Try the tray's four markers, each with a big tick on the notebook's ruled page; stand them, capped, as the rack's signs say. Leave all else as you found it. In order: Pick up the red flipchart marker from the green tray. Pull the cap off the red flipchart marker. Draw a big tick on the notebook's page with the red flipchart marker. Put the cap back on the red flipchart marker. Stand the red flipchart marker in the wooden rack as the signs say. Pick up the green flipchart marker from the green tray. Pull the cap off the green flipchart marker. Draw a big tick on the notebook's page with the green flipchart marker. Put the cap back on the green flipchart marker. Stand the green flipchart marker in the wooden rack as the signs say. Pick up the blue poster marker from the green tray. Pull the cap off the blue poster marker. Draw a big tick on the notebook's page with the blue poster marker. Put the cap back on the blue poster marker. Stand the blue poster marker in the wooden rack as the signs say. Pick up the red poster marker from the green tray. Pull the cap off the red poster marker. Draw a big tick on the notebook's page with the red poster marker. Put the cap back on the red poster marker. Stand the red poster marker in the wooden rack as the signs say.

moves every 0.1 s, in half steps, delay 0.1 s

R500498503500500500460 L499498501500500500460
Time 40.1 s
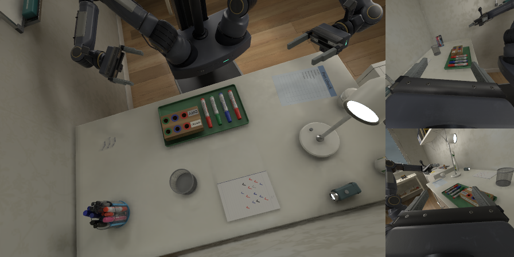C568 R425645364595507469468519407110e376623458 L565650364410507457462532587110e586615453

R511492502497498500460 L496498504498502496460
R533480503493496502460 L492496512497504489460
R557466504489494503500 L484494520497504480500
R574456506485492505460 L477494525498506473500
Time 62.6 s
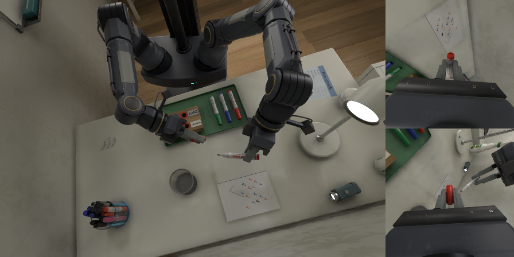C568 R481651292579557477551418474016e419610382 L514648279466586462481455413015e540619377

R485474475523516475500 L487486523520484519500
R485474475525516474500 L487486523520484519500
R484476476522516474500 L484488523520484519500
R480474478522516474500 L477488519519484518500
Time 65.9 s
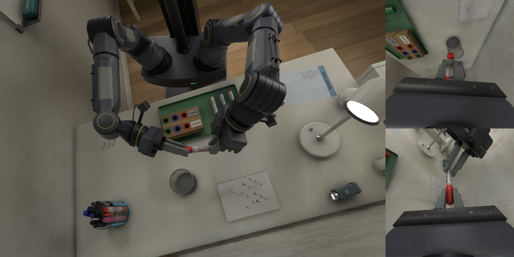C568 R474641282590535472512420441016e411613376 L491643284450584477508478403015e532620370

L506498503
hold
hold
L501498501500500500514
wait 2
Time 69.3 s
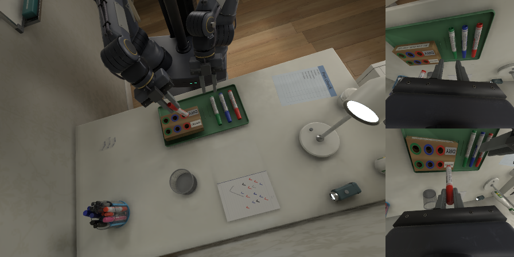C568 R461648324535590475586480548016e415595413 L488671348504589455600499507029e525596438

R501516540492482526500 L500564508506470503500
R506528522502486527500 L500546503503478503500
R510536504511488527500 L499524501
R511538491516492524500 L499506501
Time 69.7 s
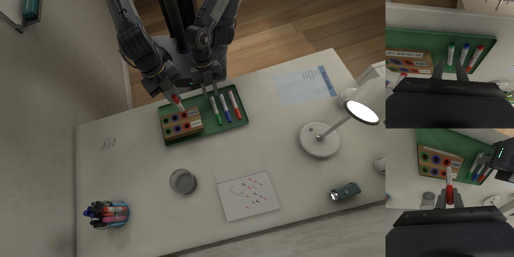C568 R462653329520595478582496558016e420596414 L489682349510591459597500523029e527596429

R507534487515496519500e554528457 L499500501500500500500
R505528491512496514500
R503514497507498507500
hold
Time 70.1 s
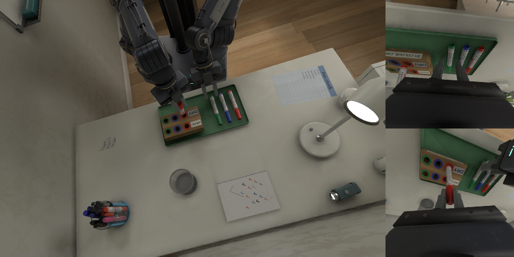C568 R464659326510599487580500560016e429601407 L489682349510591459597500523029e527596429

hold
hold
R500506500 L500518497
R503514500499500499500 L503538494
R503514497 L504542493
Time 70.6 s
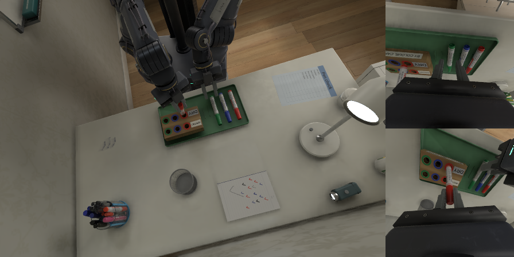C568 R464660326510599487580500560016e429601407 L489685349510591459597500523029e528596425

R504506496 L503532494
R497502503493500496500 L501526496
R490502513486500489500 L500522497
R484502520477500484500 L497512500
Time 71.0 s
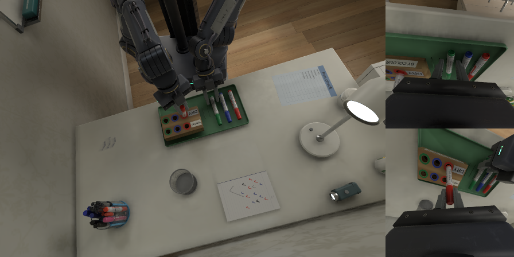C568 R464662326512598484580500560016e427599410 L490692347510591459597500523029e530597418

R482506522474500481500
R488504516484500488500
hold
hold
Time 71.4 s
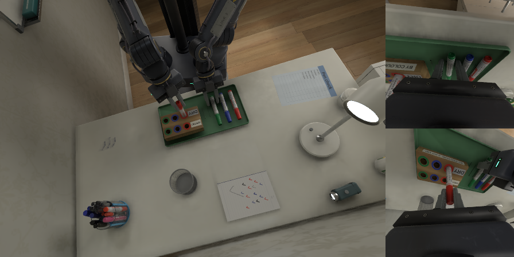C568 R461663330522593471580500560016e418595418 L489693347510591459597500523029e531598417

hold
R496510507494500497500 L499498501500500500471
R493520510490500493500
R493520507
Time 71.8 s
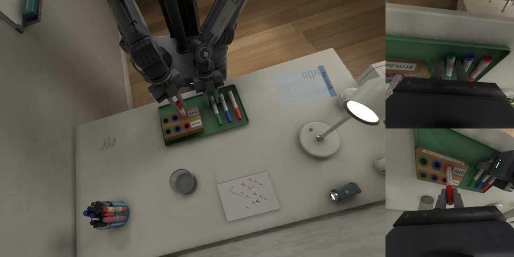C568 R461665330523592469580500560016e417594420 L489693347509591459597500523029e531598417

R497514503499500499510
R500508503500500500509
hold
hold
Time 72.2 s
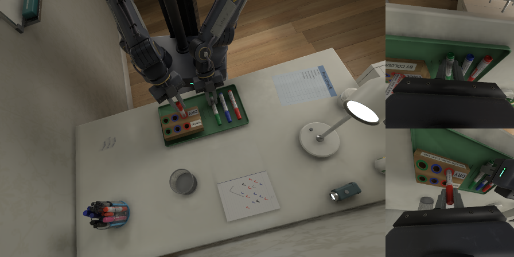C568 R461668331525591467580500560021e416594420 L489693347510591459597500523015e531598417

R499496501 L500498503
R499484501 L500486503
R499470501503502497500 L499468504500504500500
R500444503504504493500e495498506 L497442506499508499500
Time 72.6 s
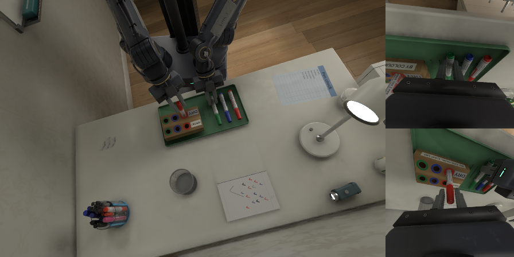C568 R461666331525591467580500560025e415594420 L489691347509591459597500523015e530597421

R499426499507508490509 L496422504499512499500
R498432484512512484500 L497418489497522497500
R496454469518518478500 L499430466494532497500
R496470461519518477500 L500450450494536497500
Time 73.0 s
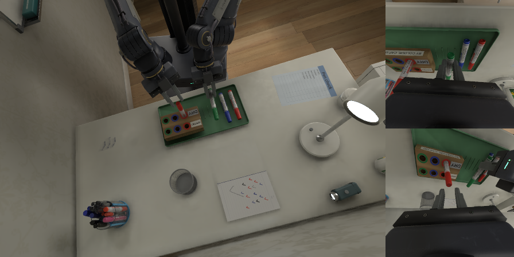C568 R460653328532591472584487553025e414594417 L489676346505590456600499510015e526596433

R495476459520520475500 L501464446494538497500
R493480458519520474500 L501472446494540497500
R496480461519520474500 L500472448493538496500
R496478461519520474500 L500470448493538496500
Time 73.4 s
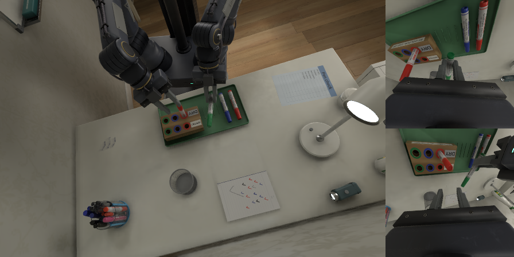C568 R459648319544587479586465537034e414597406 L489668334493588453598498482015e528596428

R496480461520520473500 L501472449493540496500
R495482459519520474500 L501474452494540497500
R496482461520520475500 L501474452494538497500
R496484461520520475500 L500472450493538496500
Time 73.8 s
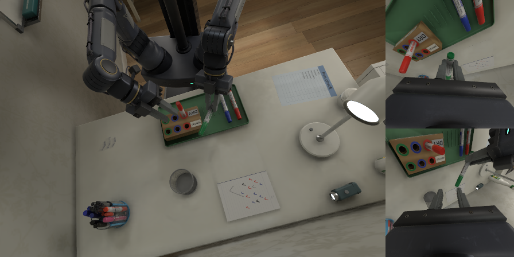C568 R459644310558580485581444517034e413601395 L489662322481586453589494454015e530597420

R496488461519518474500 L500474453493538496500
R493490461519520474500 L501474455494538497500e524516448
R493492461519520474500 L500474453494538497500
R495494459519520474500 L501472452494538497500
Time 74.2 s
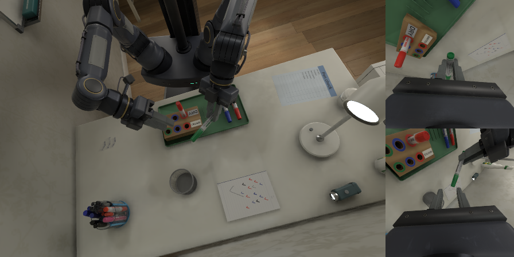C568 R458641301570570487570429495034e410605386 L490657312470585456572490431015e534600409

R496496458519520474500 L497472453493538496500
R494496456519520474500 L500472453493540496500
R493498458519520474500e493530461 L500474453494538497500
R493500458520520475500e493530463 L501474452494538497500
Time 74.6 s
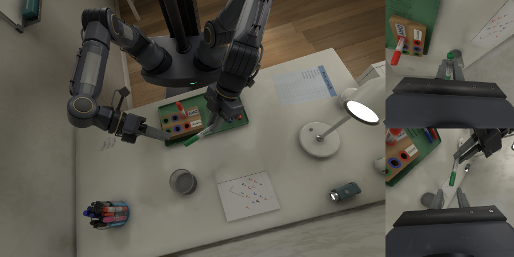C568 R457641291580558485553419475034e408611378 L490651301460584463549485414015e538607395

R496500461520520475500e489526468 L503472450494538497500
R499498466519520474500e489520476 L501470449493538496500
R503498473519520474500e492512485 L501472452494536497500
R507496484519520474500 L503476462494528497500
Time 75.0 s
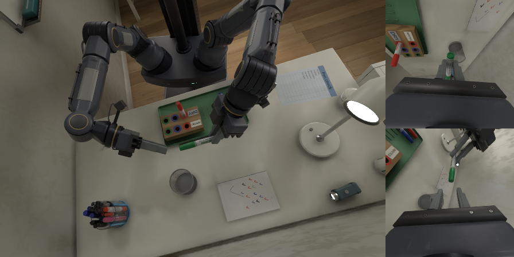C568 R457641283588544480532416455034e406615373 L491645290453584472521480404015e536616378

R511496494518518475500 L502482472496518499500
R511496500515514481500 L500488486497510500500
R510498501512510487500
R506498503505506491500 L500498503499500499500
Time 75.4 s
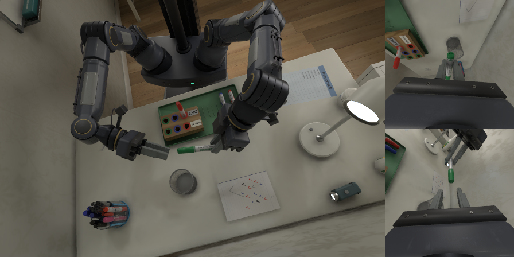C568 R459641281591533474513419442034e405613374 L491643284450583477509479403015e533620371

L500498503
hold
hold
R519496504499500504500
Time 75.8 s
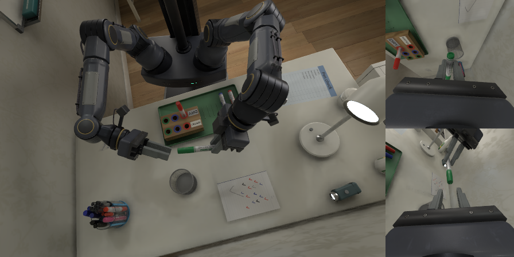C568 R459641281591531473509420441034e405613375 L491643285451584477509478403015e533620371

R540494507499502507500
R553496508499502507500
R548502507
R543504504
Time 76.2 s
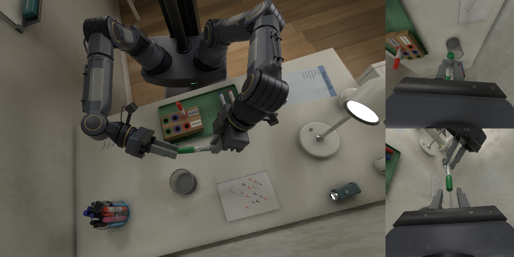C568 R468640282590534472512420441034e410612376 L491643285451584476509478403015e533620371

R537504505
R521500504
hold
hold
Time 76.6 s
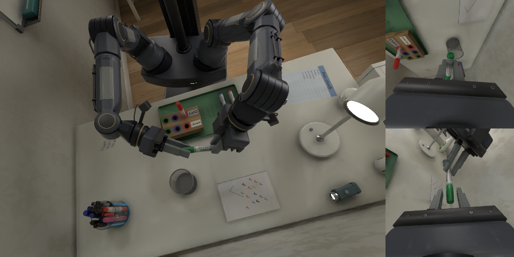C568 R474641282590535472512420441034e412613376 L491643285450584476509478403015e533620371

R497498503500500500466
hold
hold
hold
hold
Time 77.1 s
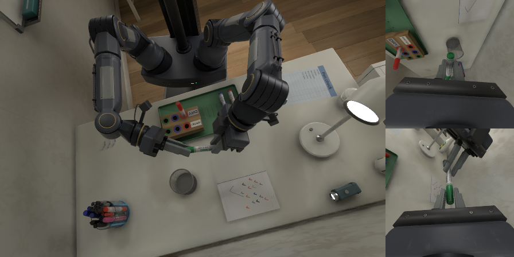C568 R474641282590535472512420441016e412613376 L491643285450584476509478403015e533620371

hold
R496498502 L500498503
R483496501 L513500504
R470496499 L528500505
R460498501496498504500e491502497 L543502504
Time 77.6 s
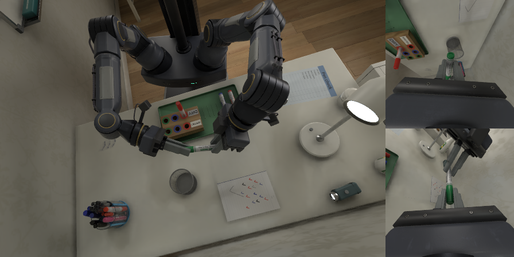C568 R472641282589535472512420441016e411613376 L494643285451584476509478403015e534620372

R475504509492492509500 L534502505
R499514513485490516500 L534506499494506495500
R516520515479488522500 L531508491488510489500
R527522518478484526500 L525512482484514482500
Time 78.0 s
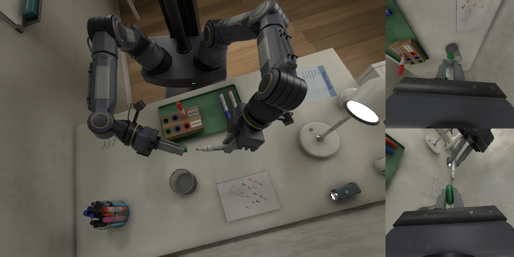C568 R470644284587542474525417451016e412612377 L502644284453584475505474404015e536621373

R529522513478484526500 L518514478480516478500
R529522510477484525500 L513512477477518478500
R526522511477484525500 L513510477475518477500
R526522511478486526500 L512512478475518477500
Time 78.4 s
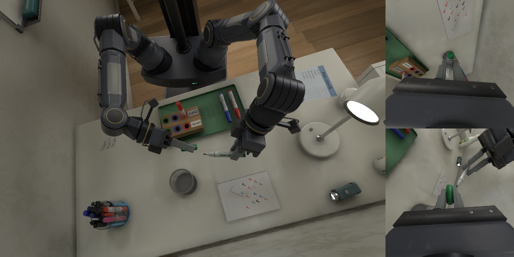C568 R477649286581554477546417470016e418613378 L506647279463587467487459410015e536621373

R526520511478486526500 L512510478477518478500
R526520511477484525500 L512510478477518478500
R524522509477484525500 L511510477475518477500
R522520512478486523500 L509508479477518478500
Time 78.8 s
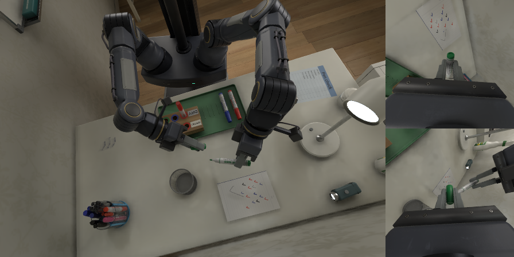C568 R483654288572564475564424489016e424614379 L508650273472585456467448421015e537620374

R522520515477486525500 L512508478477518478500
R520520516478484526500 L512508478477518478500
R520520519478484526500e537500522 L512508478477518478500
R519518521477486525500 L509508479477518478500
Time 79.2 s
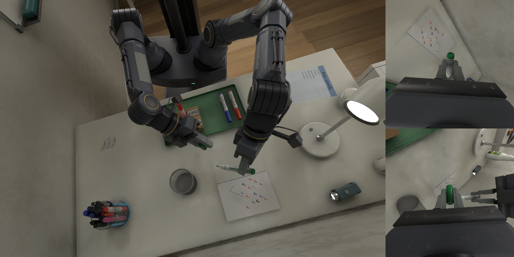C568 R487658291562573472577437509016e431614384 L511653268479581445448443436015e539619376

R519518523477486525500 L511508477477518478500
R518520525478484526500 L511508477477518478500
R516520526478484526500 L511508477477516478500
R518520528477484525500 L511508477475518477500
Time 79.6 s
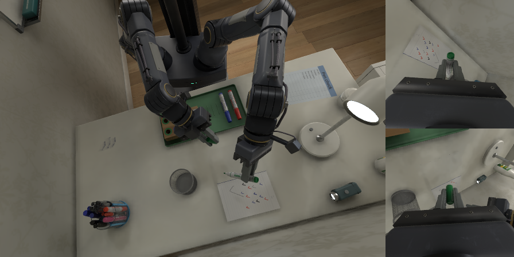C568 R492663296551578465586456528016e437612391 L514655263484573434431443454015e541620378

R516522526478486523500 L509508479477518478500
R516528521478486523500 L509514476477518478500
R516532515480486525500 L505518474478516479500
R516540507480486525500 L503526473481516479500
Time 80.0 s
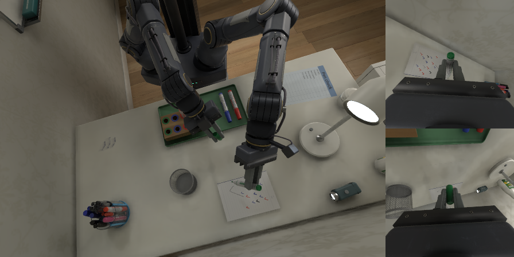C568 R496669300541581457587478543016e443612398 L516658257485564424418450473015e544621378

R514548497479486522500 L501532470480516481500
R512560484481488520500 L496540469480516481500
R512564478482488519500 L493544469481514482500
R509558479485490516500e535538489 L492542473484512485500
